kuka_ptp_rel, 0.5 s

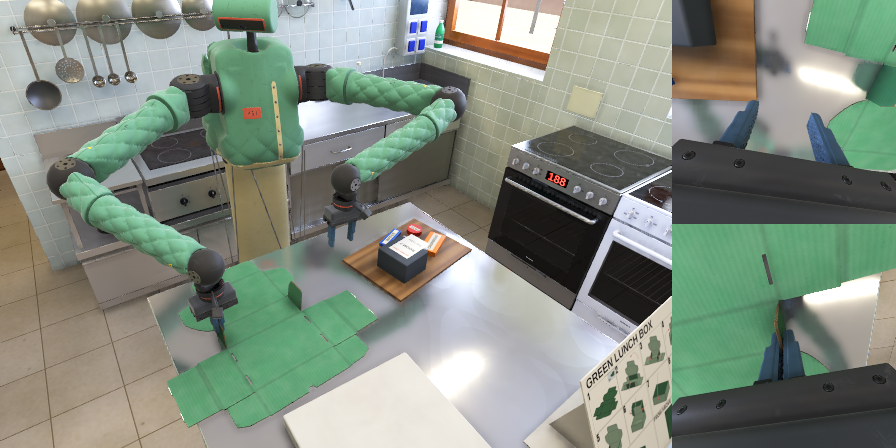R joints 80 48 -92 88 83 -80 26, 866 -325 56, 0 0 -100, 25 -97 0, 2. L joints 94 38 -103 110 89 -75 -97, 723 83 139, 1 -6 -100, 20 -98 6, 60. Torso joints 762. Base. Camera 1715 -339 938, -76 31 -57, 37 93 1

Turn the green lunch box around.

R: PTP_REL {A1 0.70, A2 -0.39, A3 -1.14, A4 -0.94, A5 0.49, A6 0.69, A7 -26.04}
R: GRIP(0.0)
L: PTP_REL {A1 -0.12, A2 -0.01, A3 -0.05, A4 -0.14, A5 -0.05, A6 0.10, A7 -0.12}
SET_torso({t1 1.3})
